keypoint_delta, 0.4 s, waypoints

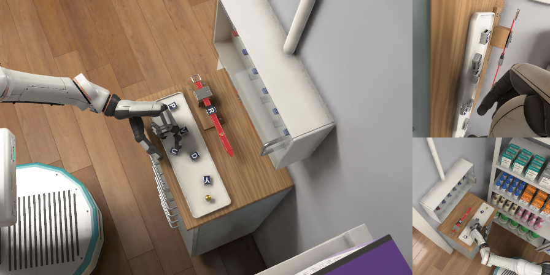R -61 1311 440, 49 41 -77, 84 2 55, 23, tips 21 36 177, 21 98 178, 9 61 105, -14 57 94, -31 56 84. Base. Camera 1361, 4 94 34, 100 -4 0

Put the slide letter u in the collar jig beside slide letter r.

R488530501505478493498481488t499500500i500499500m500500500r500500500l500501500 B500500500
